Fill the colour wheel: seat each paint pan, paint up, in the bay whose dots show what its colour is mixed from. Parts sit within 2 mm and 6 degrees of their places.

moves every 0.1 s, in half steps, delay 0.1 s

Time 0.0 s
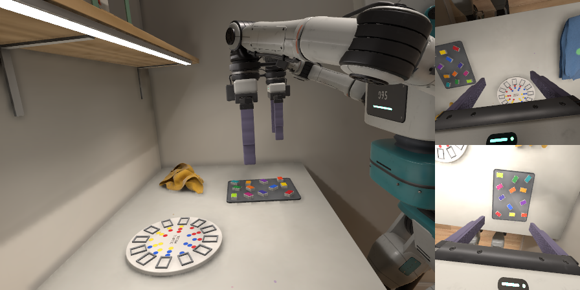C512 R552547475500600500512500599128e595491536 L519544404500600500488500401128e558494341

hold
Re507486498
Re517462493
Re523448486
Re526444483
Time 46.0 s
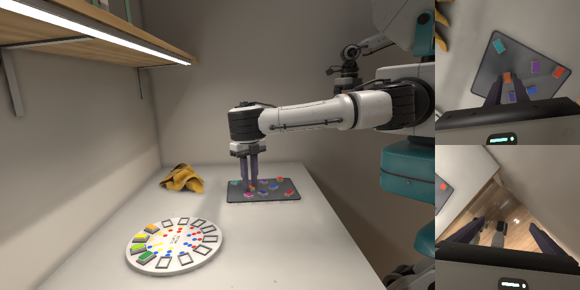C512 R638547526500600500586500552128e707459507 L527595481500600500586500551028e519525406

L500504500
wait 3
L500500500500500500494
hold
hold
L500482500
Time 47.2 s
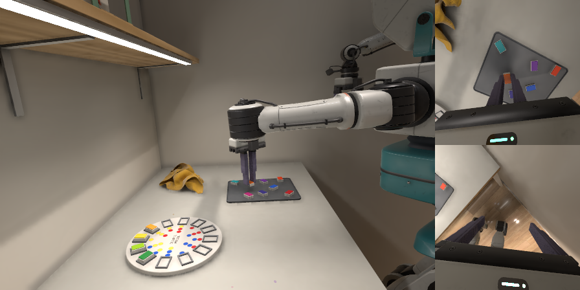C512 R638547526500600500586500552128e707459507 L526590480500600500586500551019e519523405

L442492451499504499500
L432500442499504499500
L426502439500504500500
L423500436
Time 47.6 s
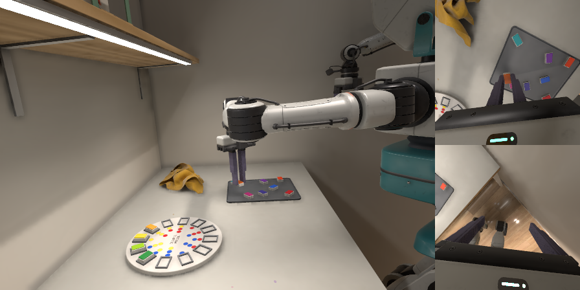C512 R638547526500600500586500552128e707459507 L514587470501600500588500548019e518522395

L423500436499504501500
L423500436499504501500
L423500436500504500500
L424500435500504500500
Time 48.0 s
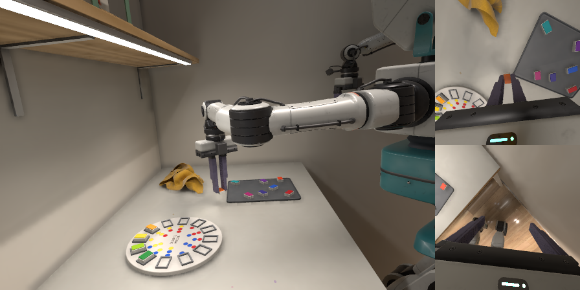C512 R638547526500600500586500552128e707459507 L497587456500600500589500545019e519522385

L424500435
L423500436500504503500
L424500438
L424500438499504501500
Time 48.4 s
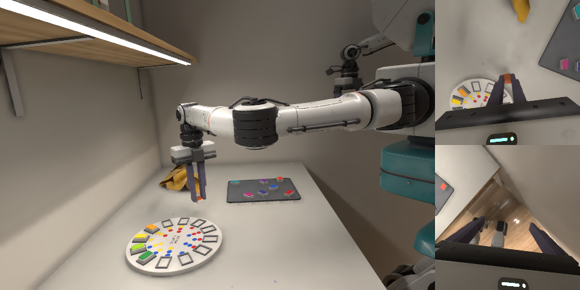C512 R638547526500600500586500552128e707459507 L480587442501600500590499543019e520522378

L426502439499504501500
L435508447499504501500
L449510458499504501500
L469510475
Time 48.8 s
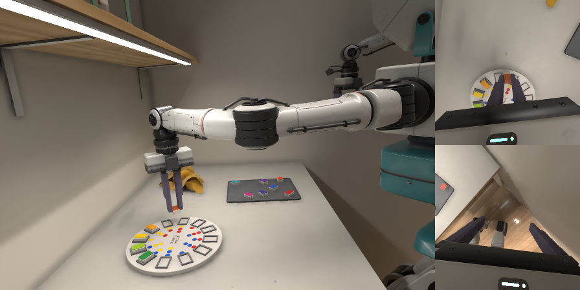C512 R638547526500600500586500552128e707459507 L464588428501600500591499540019e520522379

L484508488
L493506496
L499506499
hold
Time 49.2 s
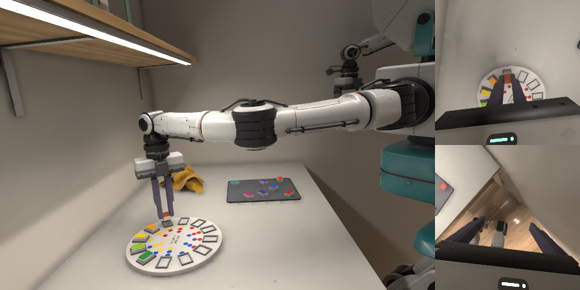C512 R638547526500600500586500552128e707459507 L459590424500600500592500539019e520523381

L501502501
hold
hold
hold
L500508500
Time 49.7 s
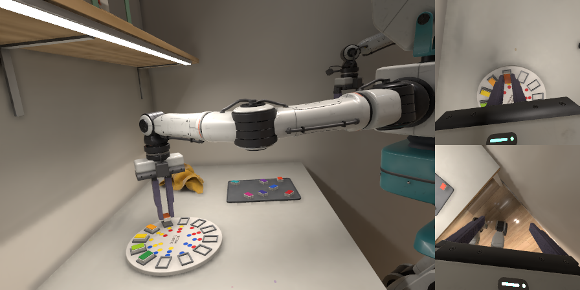C512 R638547526500600500586500552128e707459507 L459590424500600500592500539019e520523380

L500514500
L500516500
L500514500
L500514500
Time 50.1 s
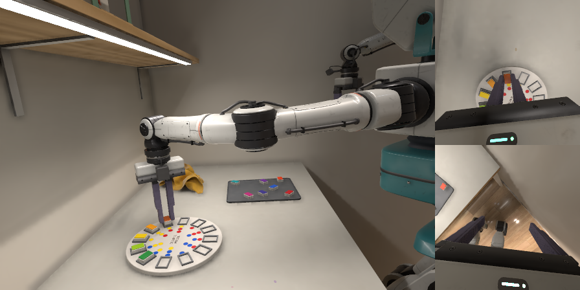C512 R638547526500600500586500552128e707459507 L459593424500600499592500539019e520523380

L500512500
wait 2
L500504500500500500510
L500504500500500500509
L500502500
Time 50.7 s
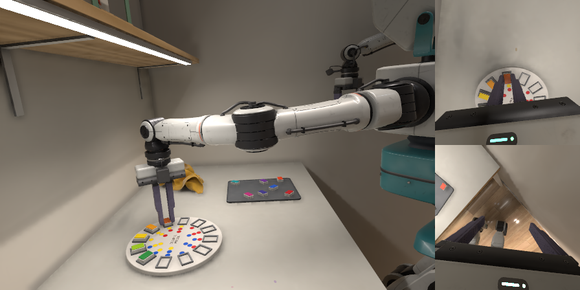C512 R638547526500600500586500552128e707459507 L459594425500600500592500539019e520524381

L500500500
L500498500
L500492500
L500478500
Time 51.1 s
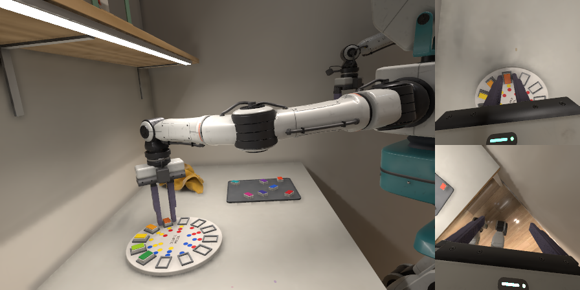C512 R638547526500600500586500552128e707459507 L459594425500600500592500539028e520524381

L501468501e500484494
L510468507500502500500
L524476516501506499500
L543490533501508499500
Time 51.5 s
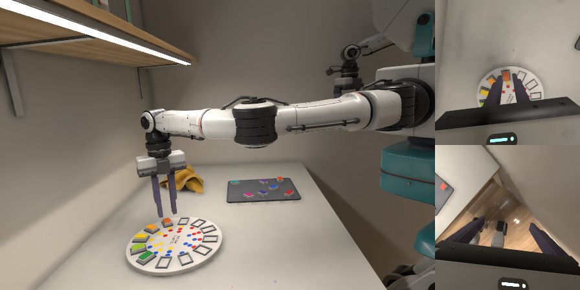C512 R638547526500600500586500552128e707460507 L461588426500600500592500538028e520521380

L561498546500508500500
L574500555500510500500
L581500559500510500500
L583500560499510499500
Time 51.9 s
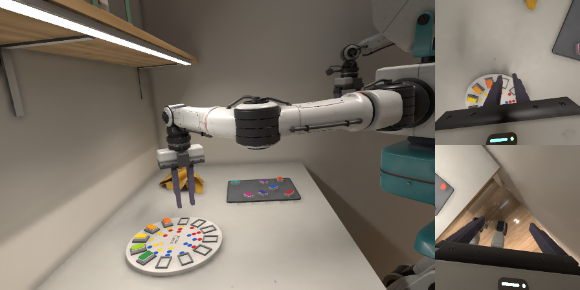C512 R638547526500600500586500552128e707460507 L475587436499600500595501531028e521521377

L583500560500510497500
L581500562501510499500
L581500562501510499500
L583500560501510499500
